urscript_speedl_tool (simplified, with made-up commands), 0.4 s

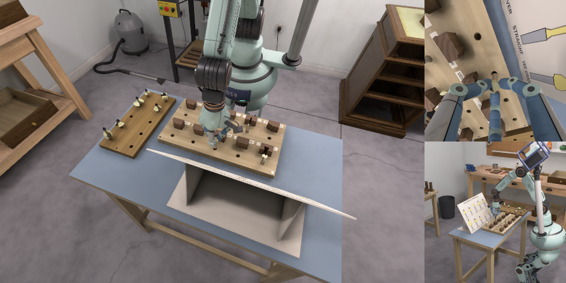R 3 550 435, 0 100 -1, -96 0 -29, 14, tips 0 -14 147, 13 8 146, -14 7 147. Base. Camera 612, -1 79 61, 100 1 0

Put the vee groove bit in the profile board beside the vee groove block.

speedl(in_tool([-0.006, -0.002, 0.019, -0.01, 0.02, 0.00]), a=5)
rq_move(254)
set_thumb([0.000, 0.000, 0.000])
set_index([0.000, 0.000, 0.000])
set_middle([0.000, 0.000, 0.000])
set_base([0.000, 0.000, 0.000])
